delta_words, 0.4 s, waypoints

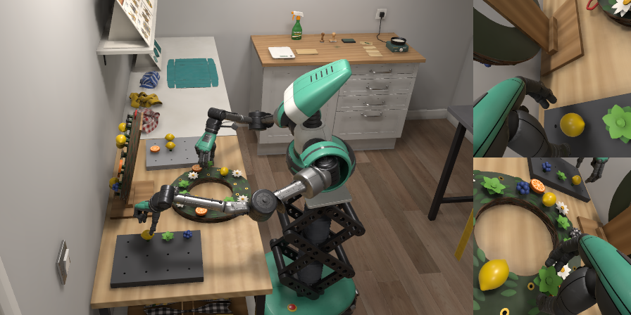R -102 1175 1709, 0 100 0, -46 0 -89, 41, tips 15 18 124, 24 73 125, 6 74 125, -10 43 56, -22 41 51. L -307 1171 1284, -24 96 -16, 55 0 -83, 62, tips 15 -8 124, 23 -86 126, 7 -85 125, -10 -40 66, -21 -39 60. Base. Camera 1271, 1 56 83, 100 -2 0

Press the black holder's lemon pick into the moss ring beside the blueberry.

R right 1 down 24 close 15t501511499i499494499m500494499r500499500l501500500 L right 1 tipaway 0 open 1t500500500i500500500m500500500r500500500l500500499
